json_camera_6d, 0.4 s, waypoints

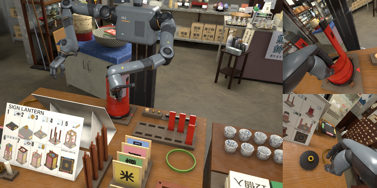R -545 -114 1569, -4 86 51, -65 37 -66, 17, tips 17 30 123, 25 64 125, 6 63 125, -13 40 67. L -135 27 1454, 5 78 62, 27 59 -76, 6, tips 16 -36 123, 24 -58 125, 6 -58 124, -14 -43 56. Base. Camera 938, 4 -86 -51
{"right": {"position": [-0.545, -0.114, 1.569], "rotation": [0.756, 0.362, -0.544, -0.653, 0.366, -0.663], "gripper": 0.017, "thumb": [0.017, 0.030, 0.123], "index": [0.025, 0.064, 0.125], "middle": [0.006, 0.063, 0.125], "ring": [-0.013, 0.040, 0.067]}, "left": {"position": [-0.135, 0.027, 1.454], "rotation": [0.962, -0.204, 0.183, 0.269, 0.586, -0.764], "gripper": 0.006, "thumb": [0.016, -0.036, 0.123], "index": [0.024, -0.058, 0.125], "middle": [0.006, -0.058, 0.124], "ring": [-0.014, -0.043, 0.056]}, "base": [0.000, 0.000, 0.000]}

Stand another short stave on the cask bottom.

{"right": {"position": [-0.545, -0.114, 1.569], "rotation": [0.756, 0.362, -0.544, -0.653, 0.367, -0.663], "gripper": 0.017, "thumb": [0.017, 0.030, 0.123], "index": [0.025, 0.064, 0.125], "middle": [0.006, 0.063, 0.125], "ring": [-0.013, 0.040, 0.067]}, "left": {"position": [-0.135, 0.028, 1.454], "rotation": [0.962, -0.204, 0.183, 0.270, 0.586, -0.764], "gripper": 0.017, "thumb": [0.016, -0.031, 0.123], "index": [0.025, -0.064, 0.125], "middle": [0.006, -0.064, 0.124], "ring": [-0.014, -0.042, 0.061]}, "base": [0.000, 0.000, 0.000]}
